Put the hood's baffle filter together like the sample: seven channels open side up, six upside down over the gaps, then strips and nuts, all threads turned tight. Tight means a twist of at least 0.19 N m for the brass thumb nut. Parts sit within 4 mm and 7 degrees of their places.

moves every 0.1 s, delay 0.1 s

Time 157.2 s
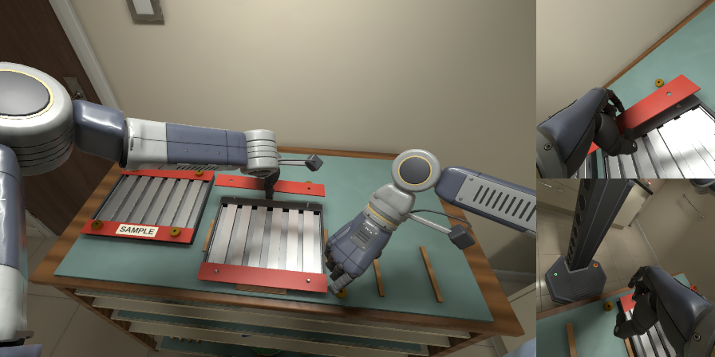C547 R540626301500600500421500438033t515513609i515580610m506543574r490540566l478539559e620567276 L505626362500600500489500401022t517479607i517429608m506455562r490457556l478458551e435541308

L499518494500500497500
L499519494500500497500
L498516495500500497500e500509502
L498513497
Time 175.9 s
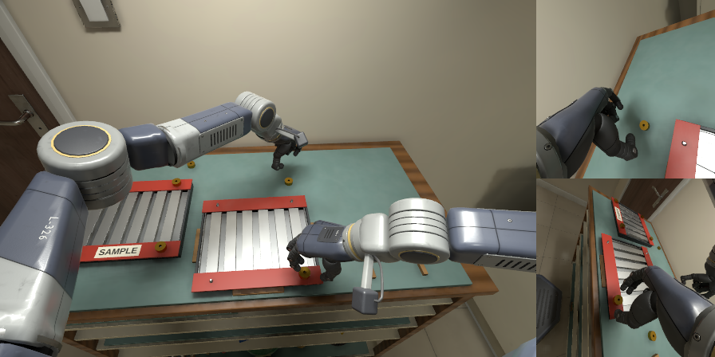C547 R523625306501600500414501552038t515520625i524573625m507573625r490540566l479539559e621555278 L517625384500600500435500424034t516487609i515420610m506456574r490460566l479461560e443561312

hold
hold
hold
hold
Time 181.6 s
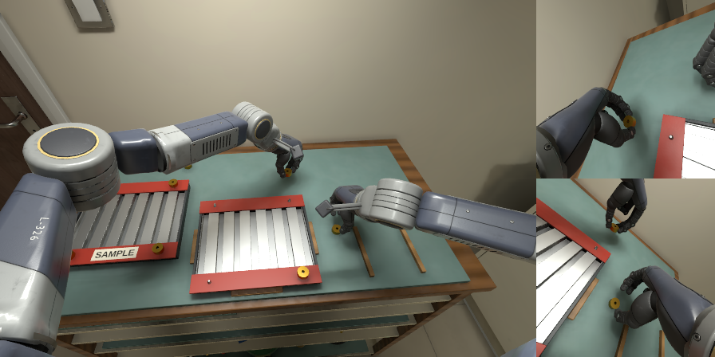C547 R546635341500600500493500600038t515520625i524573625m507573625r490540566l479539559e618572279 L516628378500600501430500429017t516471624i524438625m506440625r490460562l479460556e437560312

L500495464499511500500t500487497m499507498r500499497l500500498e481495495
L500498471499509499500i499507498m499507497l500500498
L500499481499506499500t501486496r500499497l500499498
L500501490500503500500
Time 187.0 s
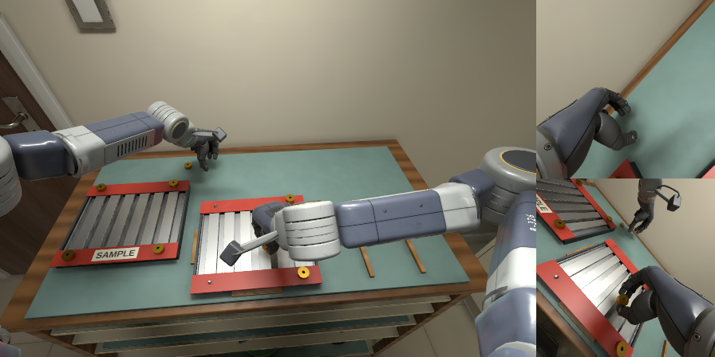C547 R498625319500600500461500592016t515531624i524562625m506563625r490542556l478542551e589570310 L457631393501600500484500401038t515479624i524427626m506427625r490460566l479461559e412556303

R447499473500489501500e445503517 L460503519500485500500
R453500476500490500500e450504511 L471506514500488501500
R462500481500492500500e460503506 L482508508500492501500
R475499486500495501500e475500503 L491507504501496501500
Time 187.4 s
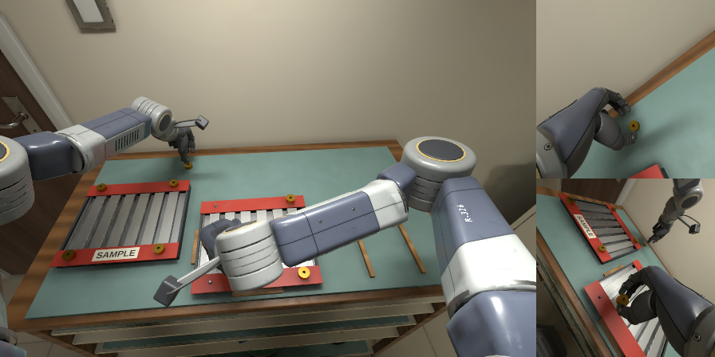C547 R476625308501600500447500585016t515531624i524562625m506563625r490542556l478542551e565572318 L441633402501600499505499400038t515479624i524427626m506427625r490460566l479461559e414559304

R487499492500497501500 L497503501
R495502496
R499505498
R500505499
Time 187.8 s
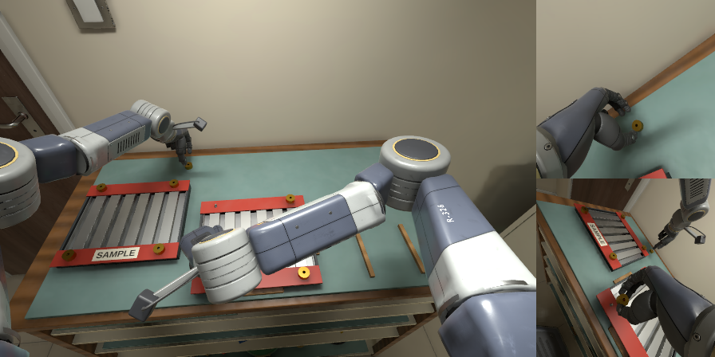C547 R471625306500600500444500583016t515531624i524562625m506563625r490542556l478542551e556572319 L439635403500600500507500400038t515479624i524427626m506427625r490460566l479461559e415561305

hold
hold
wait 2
R502500499
R503500499 L503499498
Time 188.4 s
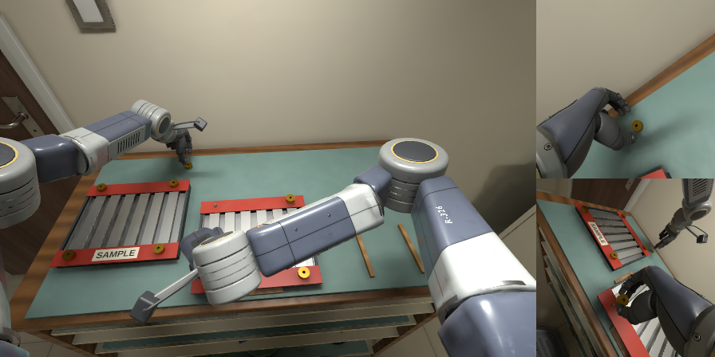C547 R470627306500600500444500583016t515531624i524562625m506563625r490542556l478542551e556573319 L439635403500600500507500400038t515479624i524427626m506427625r490460566l479461559e415561305

hold
hold
hold
R500506499 L500505497
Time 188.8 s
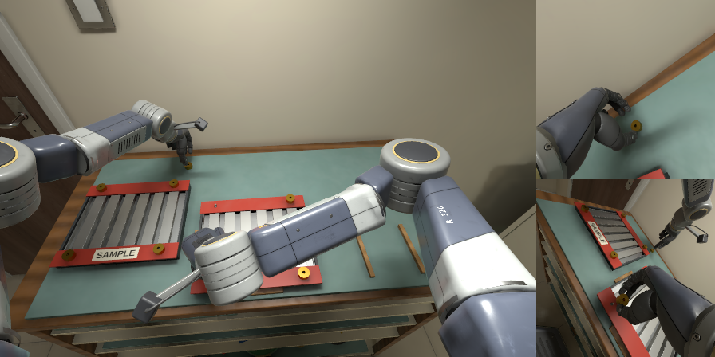C547 R471627306500600500444500583016t515531624i524562625m506563625r490542556l478542551e557573319 L440635403500600500507500400038t515479624i524427626m506427625r490460566l479461559e415561305

R500514499 L500511496
R501516498 L500515496
R501515498 L501516497
R500511498 L501512498
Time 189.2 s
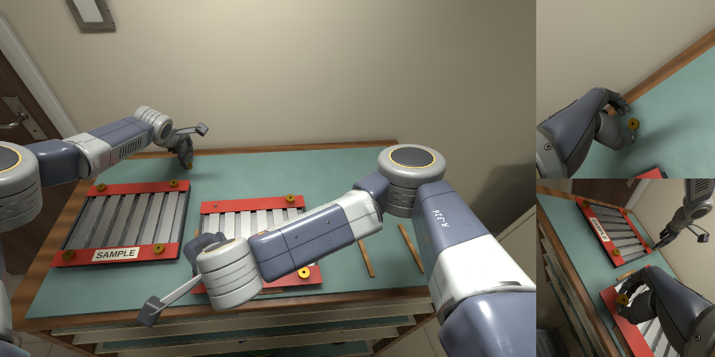C547 R471632305500600500444500583016t515531624i524562625m506563625r490542556l478542551e557576318 L439639402500600500507500400038t515479624i524427626m506427625r490460566l479461559e415563305

R501506499 L501507499500500500500
R501503499
R501503499e500498500
hold
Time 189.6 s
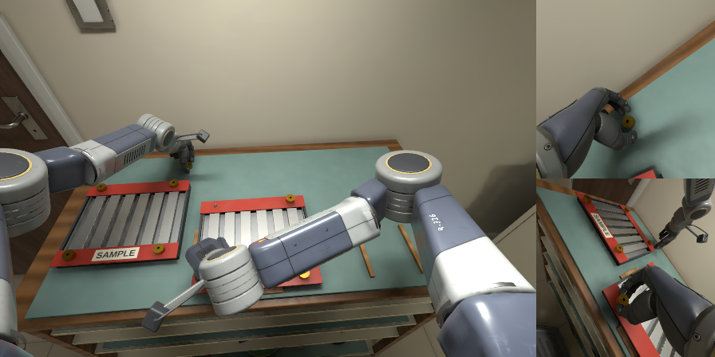C547 R471635305500600500444500583016t515531624i524562625m506563625r490542556l478542551e557579318 L440643402500600500507500400038t515479624i524427626m506427625r490460566l479461559e416566305

hold
hold
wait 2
Rt500510497i499495498m500495498r500501500 Lt500496500i500505500m500504500
Rt500503499i500498499m500498499r500501500 Li500506500m500505500
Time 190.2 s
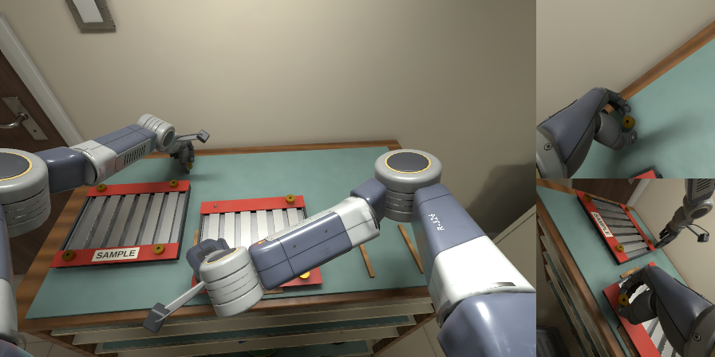C547 R471636305500600500444500583016t515531624i524562625m506563625r490542556l478542551e556578318 L440643402500600500507500400037t515479624i524427626m506427625r490460566l479461559e416566305

Rt500499500i500501500m500501500r500499500 Lt499496500i500506500m500505500
Rt500498500i500502500m500502500r500499500 Lt499496500i500506500m500505500
Rt500497500i500503500m500503500 Li500506500m500505500
Rt500496500i500504500m500504500 Lt500496500i500506500m500505500
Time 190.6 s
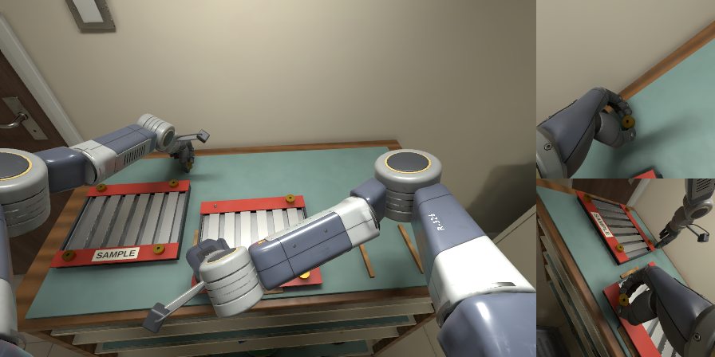C547 R471636305500600500444500583021t515529624i524564625m506565625r490542556l478542551e556578318 L440643402500600500507500400024t515474624i524435626m506434625r490460566l479461559e416566305

Rt500492500i500509500m500509500r500499504l500498503 Lt500496500i500506500m500505500
Rm500507500l500499503 Lt500501500i500501499m500505500
Rm500504500r500499507l500499504 Lm500505500
Lt501495499i499504499m500501499
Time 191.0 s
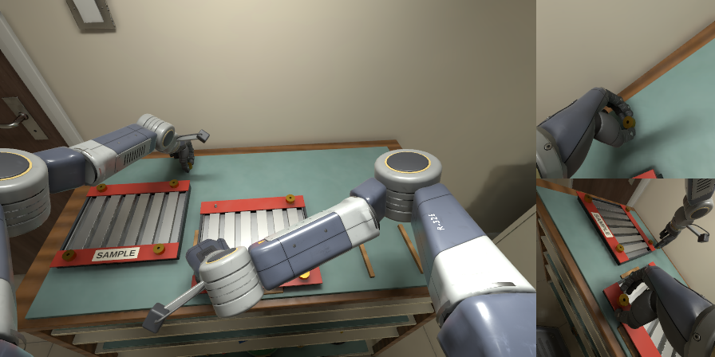C547 R471636305500600500444500583037t515521624i524573625m506573625r490541560l478541554e556578318 L440643402500600500507500400020t514474625i524439626m506440626r490460566l479461559e416566305

Rr500500504l501498504 Lt501488498i499507499m500502499r500500499l500499499
Rr500500502 Lr500500497l501500497
Rr500500502l501499503 Lt501489497i499507498m500503498l501500497
Lt502489497m500504498r500500497l501500497
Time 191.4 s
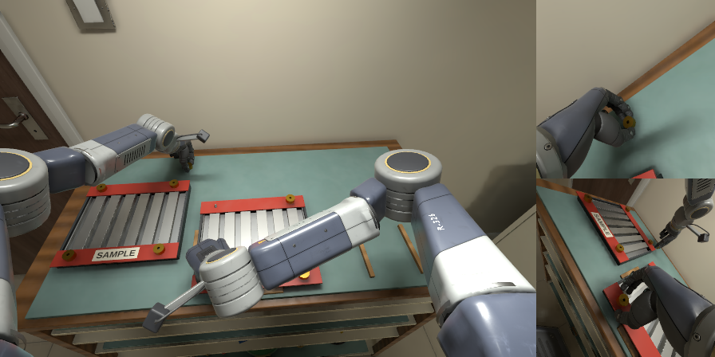C547 R471636305500600500444500583038t515520624i524574625m506574625r490540565l479539558e556578318 L440643402500600500507500400017t514472624i524440626m506440626r490460564l479461557e416566305

R500497499 Lr500500497l501500497
R500493499 Lt502489497i498508497
R501489499 Lt502488497r500500497l500500498
R503482499500499500500 Ll500499498
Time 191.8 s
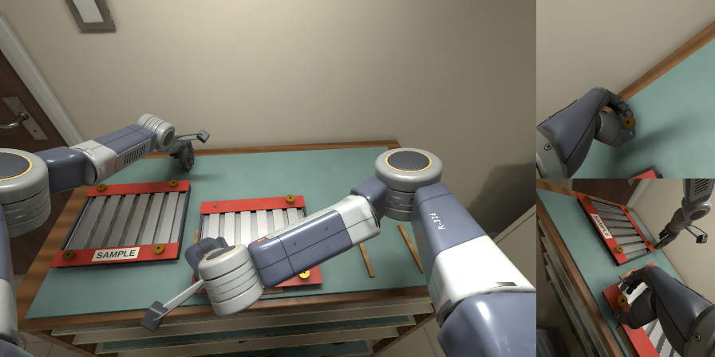C547 R471634305500600500444500583038t515520624i524574625m506574625r490540566l479539559e556577318 L440643402500600500507500400017t514472624i524440626m507440625r490460560l480461554e416566305

R506478500500498500500 Li499508498r500499497
R514482500500495500500 L501495498t502487497l500499499
R524489501500491500500e535489497 L501488498l500499499
R535495502500487500500e555489492 L502477497i498509497r500499499
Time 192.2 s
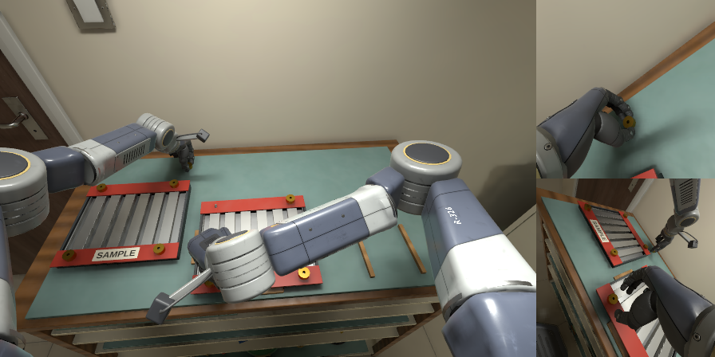C547 R475626305500600500439500579038t515520624i524574625m506574625r490540566l479539559e561574318 L440642402500600500507500400017t514472624i524440626m507440625r490460557l479460552e416566305

R545498502500483500500e570488482 L505469493m499505498l500499499
R550499502500481500500e577486471 L510465485t502487497r499499499
R552500503500480500500e575481460 L516467476
R553500503500479500500 L522477465t502486496i498510497m500504498r500498499e491467490
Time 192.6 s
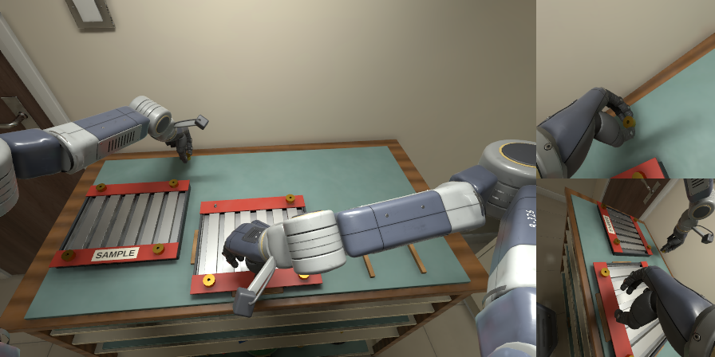C547 R494625307500600500421500561038t515520624i524574625m506574625r490540566l479539559e588568310 L442629397500600500507500400017t514472624i524440626m506440625r490459556l478459551e412556303

R551500503500480500500 L526487456t502485496e493467489
R544499503500483500500e540471454 L529494452e496473490
R536499504500486500500 L530499451e499478492
R525500503500490500500 L530501452499500500500e500485495
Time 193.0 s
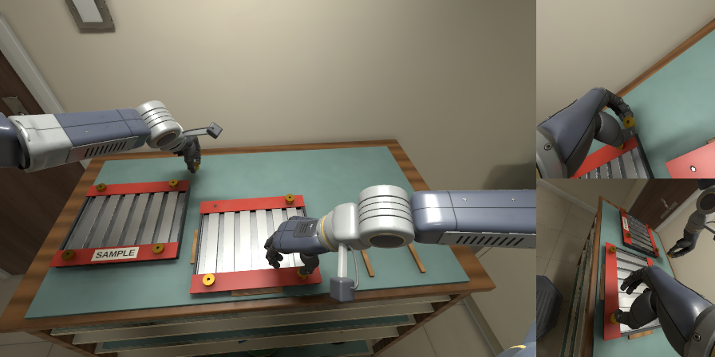C547 R515625308500600500407500537038t515520624i524574625m506574625r490540566l479539559e613555289 L454624379500600501507501400016t514471624i524440626m506440625r490457556l478459551e407542298

R515500501500494500500 L528501454e495498496
R506500499500496499500 L524500462
L518500471
L511500481
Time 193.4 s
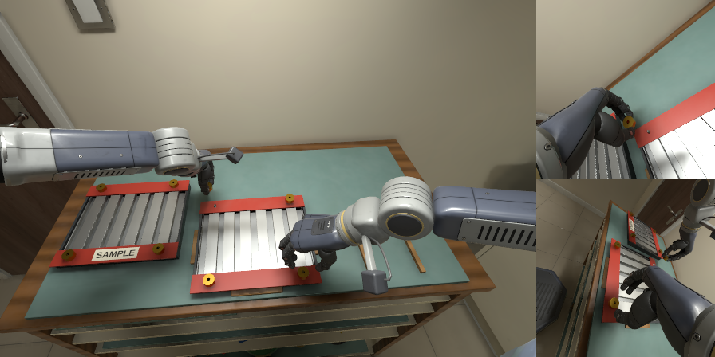C547 R521626309500600500404500529038t515520624i524574625m506574625r490540566l479539559e618554281 L465624361500600500507500400016t514471624i524440626m506440625r490457556l478459551e406538296

L506501489
L503503495
L501506498
hold
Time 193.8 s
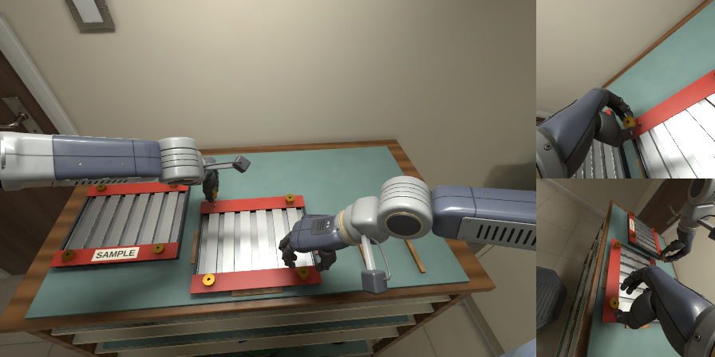C547 R521626309500600500404500529038t515520624i524574625m506574625r490540566l479539559e618554281 L467625357500600500507500400016t514471624i524440626m506440625r490457556l478459551e407538296

hold
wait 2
L500500499i498511496m500504499
R499500499
R498500499
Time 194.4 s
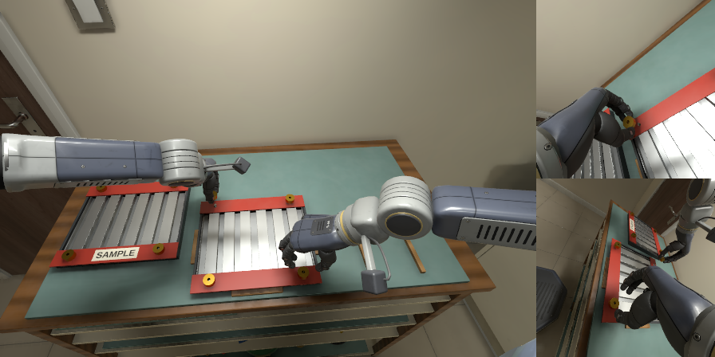C547 R521626309500600500404500529038t515520624i524574625m506574625r490540566l479539559e618554281 L467626357500600500507500400017t514471624i524440626m506440625r490457556l478459551e407539296

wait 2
R500499499
hold
L500503499
L500510500
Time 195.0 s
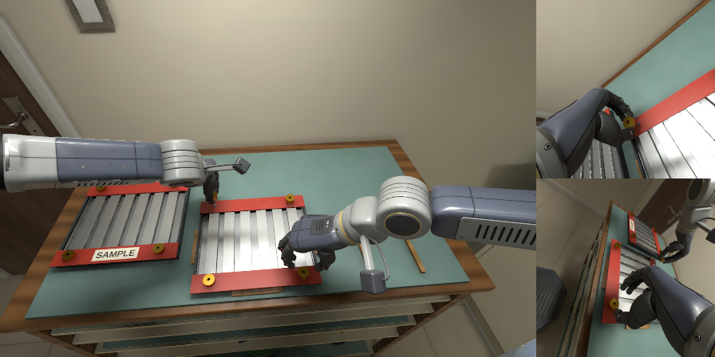C547 R520626309500600500404500529038t515520624i524574625m506574625r490540566l479539559e617554281 L467627357500600500507500400016t514472624i524440626m506440625r490457556l478459551e407539296

L500515501
L499516501e504510506
L499513501e505506505
L500508500e502506503
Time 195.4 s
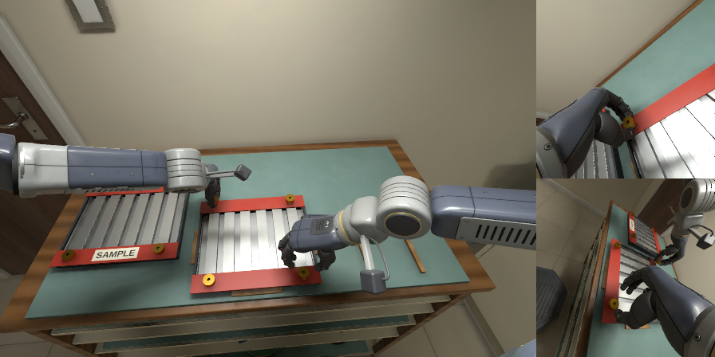C547 R520626309500600500404500529038t515520624i524574625m506574625r490540566l479539559e617554281 L467632358500600500507500400016t514472624i524440626m506440625r490457556l478459551e407543298

L500505499
L500503499
L500502499
hold
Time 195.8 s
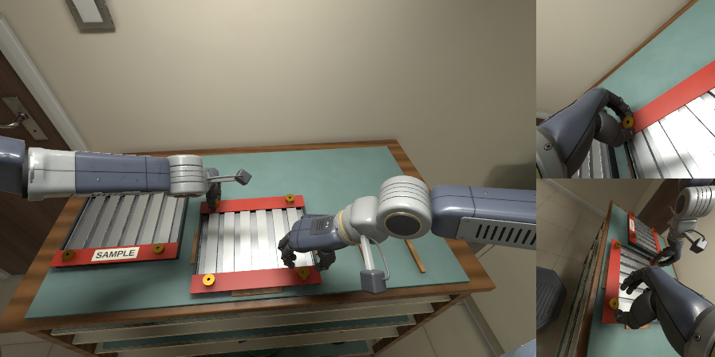C547 R520626309500600500404500529038t515520624i524574625m506574625r490540566l479539559e617554281 L467635358500600500507500400016t514471624i524440626m506440625r490457556l478459551e408545299

hold
hold
L499500499t504485496i498511496
L499501499
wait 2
Lt502493498i499506498m500502499
Lt499500500i500501500m500501500
Lt500501500i500498500m500498500
Lt500502500i500497500m500497500
Lt500503500i500496500m500496500
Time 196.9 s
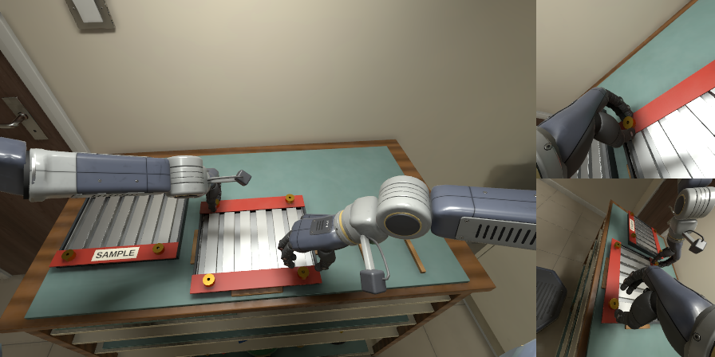C547 R520626309500600500404500529038t515520624i524574625m506574625r490540566l479539559e617554281 L467636358500600500507500400019t514474625i524439626m506440625r490457556l478459551e408546299

L499499499t501507500i500490500m500490500r500501502l500501501
L499499499t501514500i500483500m500483500r500503503l501503503
Lt501520500i500478500m500479500r500502506l500502505
Li500482500m500482500r500501504
